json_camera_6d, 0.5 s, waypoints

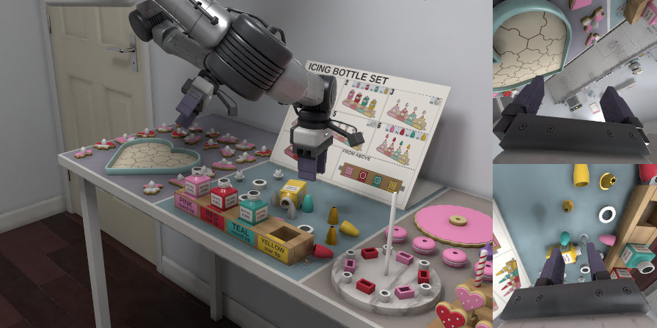R 141 14 1172, 0 92 38, -50 33 -80, 39. L -166 -127 1447, -54 80 -28, 14 -24 -96, 94. Base. Camera 570, 0 -93 -38
{"right": {"position": [0.141, 0.014, 1.172], "rotation": [0.866, 0.189, -0.463, -0.500, 0.330, -0.801], "gripper": 0.039}, "left": {"position": [-0.166, -0.127, 1.447], "rotation": [0.833, 0.553, -0.018, 0.138, -0.240, -0.961], "gripper": 0.094}, "base": [0.000, 0.000, 0.000]}

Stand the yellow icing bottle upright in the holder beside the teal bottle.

{"right": {"position": [0.132, 0.016, 1.207], "rotation": [0.549, 0.356, -0.756, -0.835, 0.267, -0.481], "gripper": 0.062}, "left": {"position": [-0.166, -0.127, 1.448], "rotation": [0.833, 0.553, -0.018, 0.138, -0.240, -0.961], "gripper": 0.094}, "base": [0.000, 0.000, 0.000]}
